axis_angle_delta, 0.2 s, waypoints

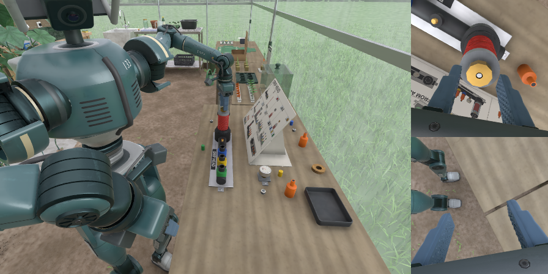R 381 -173 303, -6 43 -90, 99 16 1, 66. L 196 523 200, 1 -1 -100, -67 74 -2, 44. Base. Camera 579 -326 648, -41 72 -56, 87 49 -1

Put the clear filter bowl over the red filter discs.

right position: 0.0 -0.1 -0.1; rotation: -0.32 -0.07 -0.95 0.9
left position: -0.8 1.9 2.8; rotation: 0.02 -0.03 1.00 7.6
base: 0.0 0.0 0.0
